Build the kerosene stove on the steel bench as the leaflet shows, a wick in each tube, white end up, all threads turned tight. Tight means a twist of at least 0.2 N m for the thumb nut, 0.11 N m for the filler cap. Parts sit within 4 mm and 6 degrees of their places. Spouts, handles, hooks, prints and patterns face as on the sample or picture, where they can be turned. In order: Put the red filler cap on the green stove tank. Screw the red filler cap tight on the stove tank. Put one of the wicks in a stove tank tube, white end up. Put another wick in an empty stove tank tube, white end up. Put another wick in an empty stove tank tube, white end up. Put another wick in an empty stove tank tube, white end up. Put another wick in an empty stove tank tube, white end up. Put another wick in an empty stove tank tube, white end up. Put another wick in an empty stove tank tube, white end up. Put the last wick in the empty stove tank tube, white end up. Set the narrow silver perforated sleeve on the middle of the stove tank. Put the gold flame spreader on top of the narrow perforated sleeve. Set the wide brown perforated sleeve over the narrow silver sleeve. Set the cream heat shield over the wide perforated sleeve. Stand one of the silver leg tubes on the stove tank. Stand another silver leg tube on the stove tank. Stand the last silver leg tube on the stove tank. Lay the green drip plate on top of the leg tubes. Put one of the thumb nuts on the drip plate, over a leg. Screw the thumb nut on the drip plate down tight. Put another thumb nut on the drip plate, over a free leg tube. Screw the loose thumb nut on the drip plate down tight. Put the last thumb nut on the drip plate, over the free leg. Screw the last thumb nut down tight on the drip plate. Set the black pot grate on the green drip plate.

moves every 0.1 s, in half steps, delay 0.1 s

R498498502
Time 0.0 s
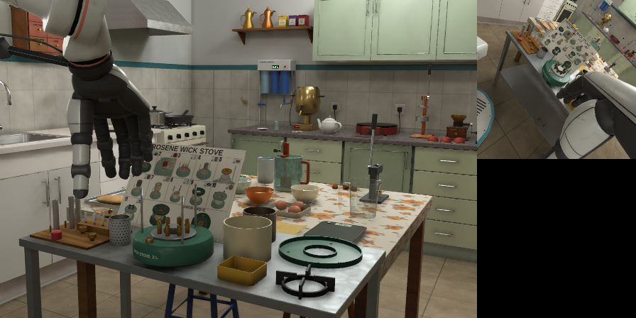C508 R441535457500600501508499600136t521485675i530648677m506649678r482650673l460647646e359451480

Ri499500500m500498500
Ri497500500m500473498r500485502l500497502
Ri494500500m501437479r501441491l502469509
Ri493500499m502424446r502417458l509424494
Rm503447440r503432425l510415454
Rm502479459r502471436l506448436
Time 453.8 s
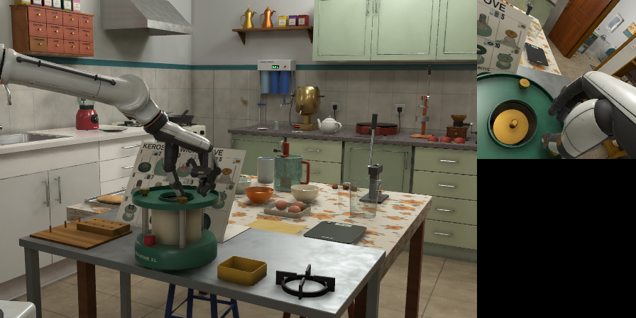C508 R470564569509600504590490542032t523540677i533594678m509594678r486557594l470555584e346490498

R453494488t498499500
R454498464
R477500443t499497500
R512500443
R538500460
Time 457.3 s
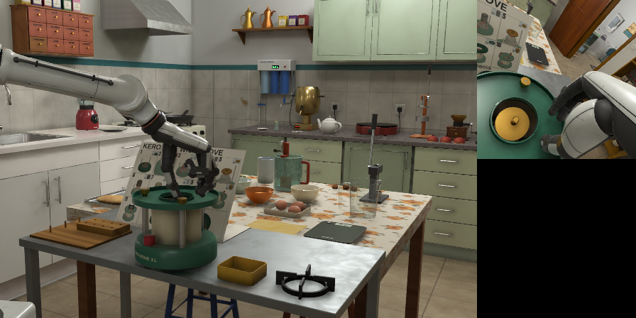C508 R470565568509600504590490543035t524538677i533594678m509594678r486557594l470555584e345490498

R474492501t498503499
R453496480t498499500
R462498456
R487500440t499498501
R522500447
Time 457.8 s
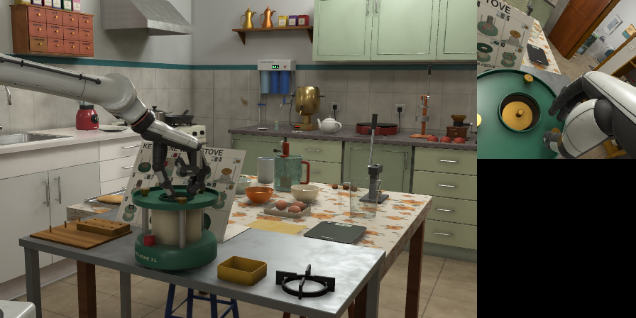C508 R463564561510599505590489543033t522540677i533594678m509594678r486557594l470555584e336491494

R541500466t499499500
R528506493
R501510512
R483506525
R483502529
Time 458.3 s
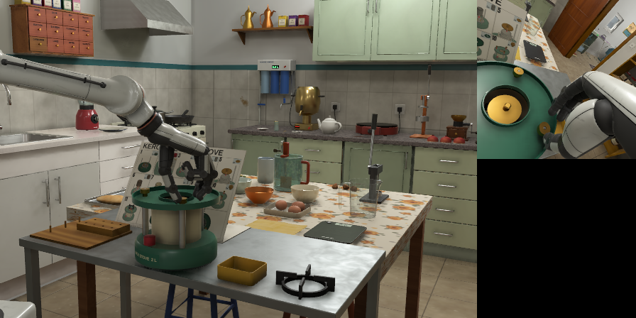C508 R467565559509599505590490543034t520539677i533594678m509594678r486557594l470555584e339491496

R492500534t503501500
R506500536t504503500
R519500529t504504499
R527500525t504508499
R521494521t500508499
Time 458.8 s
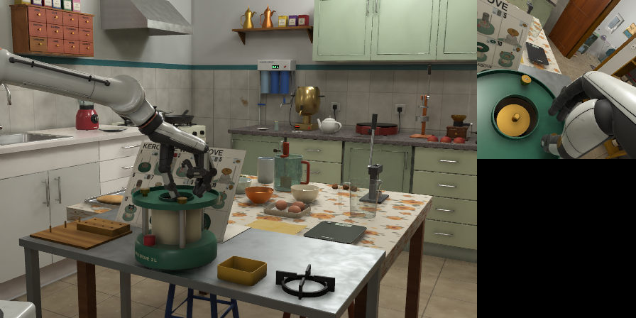C508 R469565567509600504590490543039t525534677i533594678m509594678r486557594l470555584e344490498

R505490516t498509499
R476492499t498502499
R457496478t498498500
R468500457500500506500
R492504446499496514500
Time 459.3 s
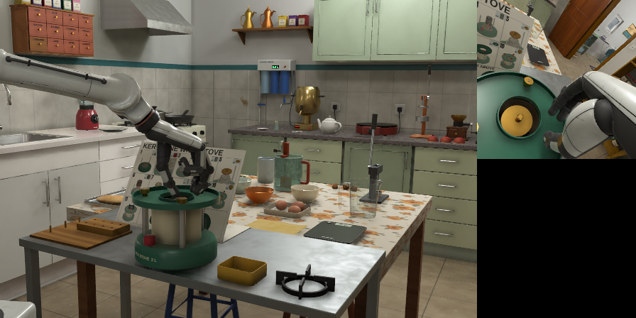C508 R464564566509599505590490543032t522540676i533594678m509594678r486557594l470555584e341491496

R502504462497480512500
R501502484496462504500t500499500
R500498498496452500500
R500500500498450498500
R502500502500448498500
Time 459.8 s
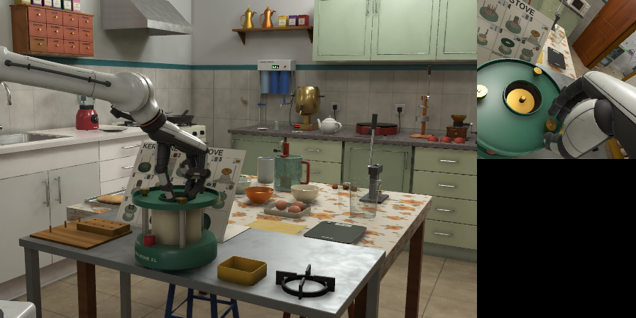C508 R464564559503600503571496570034t521539677i533594678m509594678r486557594l470555584e343490499

R502498500500462500500
R502498500500484500500
hold
hold
R500504500t500501500i500498500m500498500
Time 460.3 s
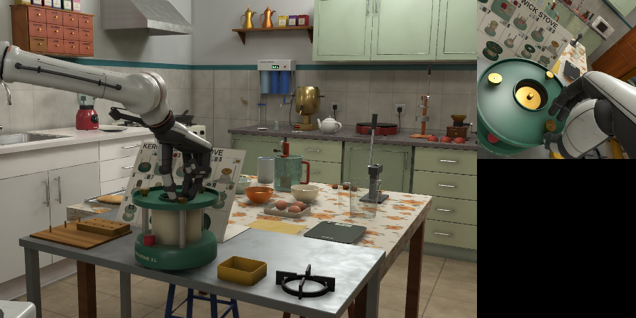C508 R464564559503600503558496582034t521539677i533594678m509594678r486557594l470555584e347490500

R500510500t500505500i500494500m500495500
R500512500500498500500m500495500
R498512500t500501500i500499500m500499500
R500512500t500505499i500497499m500498499r500500499l500500499
R500512500t501508498i500495498m500496498r500500496l501501497
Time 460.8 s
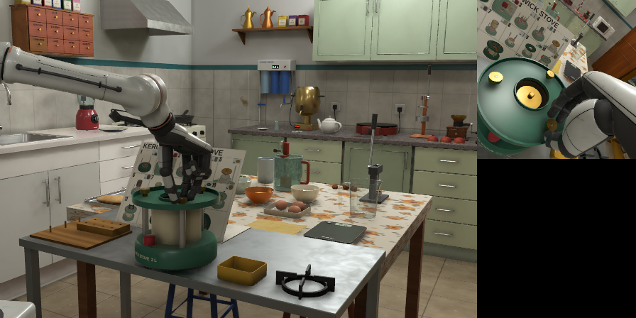C508 R464566559503600503557496582025t521543676i533589678m509590678r486557594l470555584e348490500

Rt501511497i499494498m500494498r500500496l501501496
Rr500500496l501501496
Rt500506499r500500496l501501496
R500502500t501514496i499492498m500495498r500500496
R500504500t503524492i498487496m499490496r500501496l500501497
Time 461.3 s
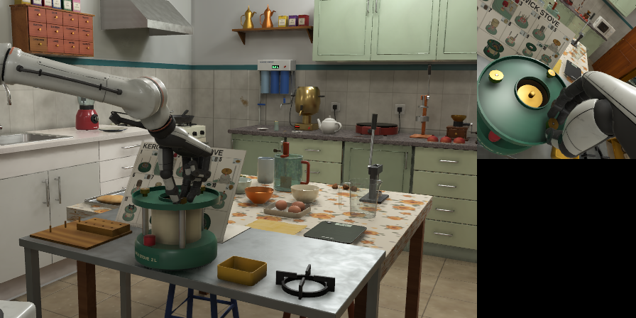C508 R464567559503600504557495582016t521548675i533587677m509585676r486557587l470557578e348490500

Rr500501496l500501497
R500502500500504500500t503524492i498486496m500490496r500501496l500501497
R500502500500516500500r500501496l500501497
R498504500500528502500
R498504500500534500500m499490496r499502498l500501498
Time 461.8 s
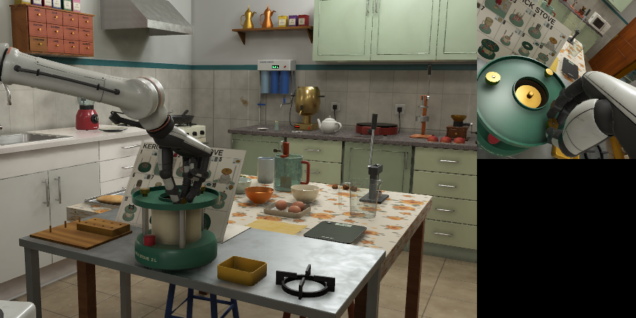C508 R464567559503600504563495577015t521549675i534586678m509584676r486558582l469559573e347490500

R498504500500536500500
R498504500500536500500
R500504502498534500500t505524491r500502499
R500504502498534500500
R500504500498536500500
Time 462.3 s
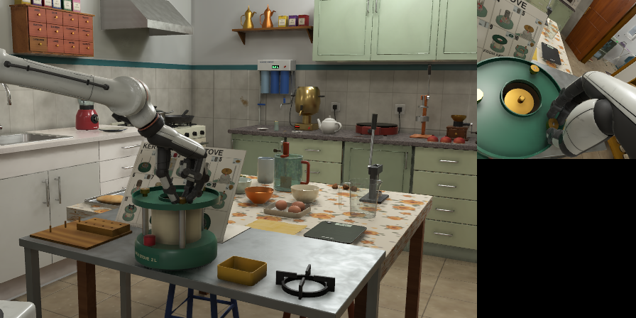C508 R464567559503600503586496551014t519549675i534585677m509584677r486561580l469559572e341491497

R500504500500536498500
R500504500500536498500
R500504502498536500500t508524491
R500504502498536500500
R500504502498536500500
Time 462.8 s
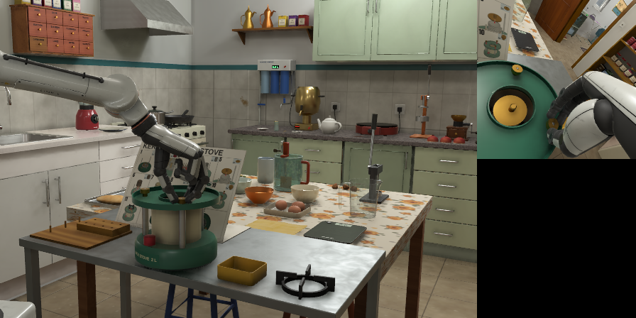C508 R464567559504600502598496520014t518549675i534585677m508585677r486561580l469559572e340491495

R502504500498536500500
R502502500498536500500
R502502502500534500500t510524492m500490495
R502502502500522500500
R502502500t513525492
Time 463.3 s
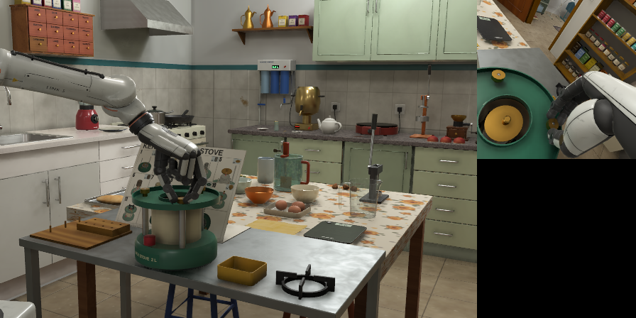C508 R463567560505600500600495493013t517549675i534584677m509584676r486561580l469559572e343490496

hold
hold
Rt507513497i498494498m500495498
R502498500t500500499i500499500m500499500
R502492500t500499500i500501500m500501500
R502486500500498500500t501499500i500502500m500502500
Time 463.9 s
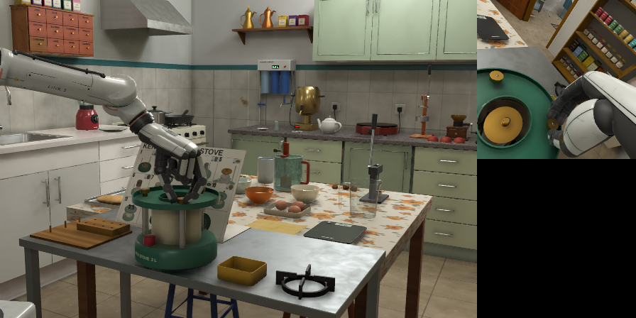C508 R464567560504600500600496492017t515547675i535585678m509585677r486561580l469559572e344490496

R500486500498478500500t501499500i500502500m500502500
R500492500498456500500i500502500m500502500
R498500498498446500500t501499500i500503500m500502500r500499501l500499501
R500500498498446500500t503498501m500503501r500497504l501498505
R500498500498450500500t504497501i499502500m500503501r500498504l500498504
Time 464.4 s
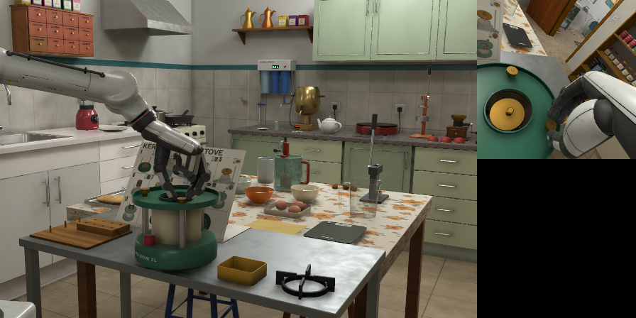C508 R464565559504600499596497528022t518545675i535589677m509588677r486560581l469558574e341491495

R500498500500452500500i499502500r500498509l501498508
R498498500500452500500t502498501l500499505
R500500498500452500500r500500505l500500504
R500500500500452500500m500501500r500500503l501500502
R500500500500450500500r500500503l501500502
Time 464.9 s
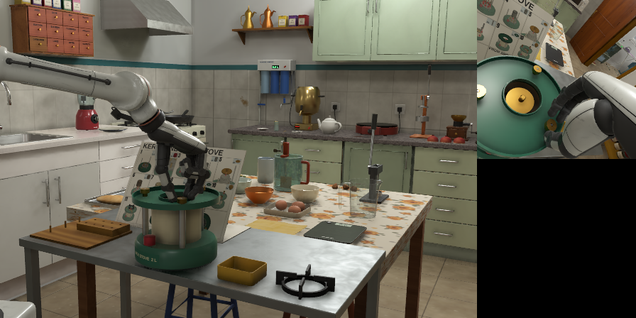C508 R464565559504600499577498564027t521542677i534590678m509590677r486558590l469556581e342490498

R500498500500454500500l501500502
R500500500500472500500r500499502l500500502
Rl500499502
hold
R498498500
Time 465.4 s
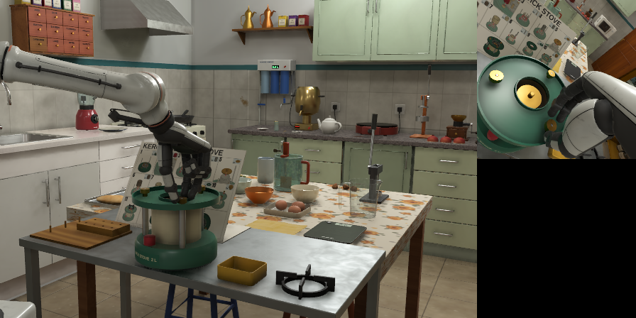C508 R464565560505600500557498582027t521542677i534591678m509591678r486557594l469555585e347490500

Rl501500500
Rt500501500i500501500
R500500498502500502500
R502502496506500504500t501506499i500499500m500498500r500501498l500500499
R502506498508500504500t500502500r500501500l501500500
R500510500t500503499i499500500m500499500l500500499
R498510500t501507498i499498499m500497499r500500497l500500498
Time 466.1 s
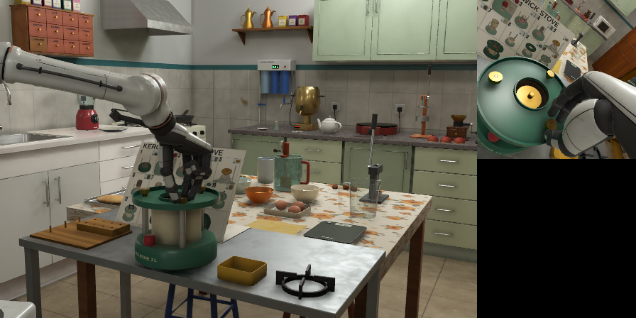C508 R464566559503600504557495582023t521545676i534590678m509589678r486558593l470555584e348490500

Rt501512497i499495499m500495498r500500496l501500496
R500502500t501510497i500496499r500500496l501501496
Rt501508498m500498499r500500496l501501496
Rt500507499i500499500r499500496l501501496
R500502502t501515496i499495499m499495498r499501496l500501497
